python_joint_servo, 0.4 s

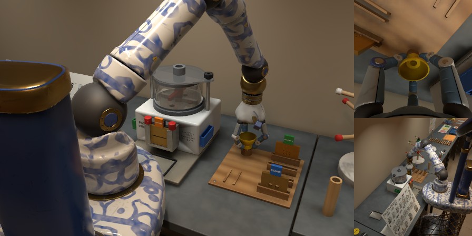R joints 41 46 4 98 -5 36 -109, 445 -296 48, 0 0 -100, 25 97 0, 30, tips 0 -23 146, 20 11 146, -20 11 146. Torso joints 572. Base. Camera -509 -299 654, 85 21 -48, 23 -97 -2
arm.servo_j([0.714, 0.804, 0.077, 1.715, -0.094, 0.630, -1.905])
arm.gripper.move(0.030)
arm.move_thumb(0.000, -0.023, 0.146)
arm.move_index(0.020, 0.011, 0.146)
arm.move_middle(-0.020, 0.011, 0.146)
torso.move(0.572)
base.move(0.000, 0.000, 0.000)

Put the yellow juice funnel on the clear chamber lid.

arm.servo_j([0.715, 0.793, 0.079, 1.716, -0.094, 0.640, -1.905])
arm.gripper.move(0.013)
arm.move_thumb(0.000, -0.006, 0.138)
arm.move_index(-0.002, -0.001, 0.133)
arm.move_middle(0.002, -0.001, 0.133)
